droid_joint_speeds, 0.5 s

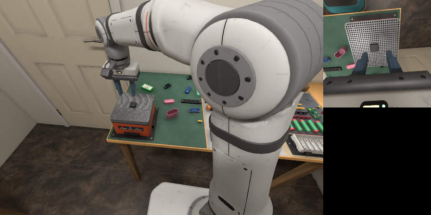R joints -46 13 95 0 72 44, 400 352 202, 0 0 -100, -4 100 0, 41. Torso joints 352. Base. Head 8 48. Camera 2 161 579, 66 9 -74, 14 -99 0

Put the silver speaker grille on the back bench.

[0.02, 0.01, 0.07, 0.00, -0.08, -0.02, 0.62, 0.000, 0.000, 0.000, 0.000, 0.00, 0.00]
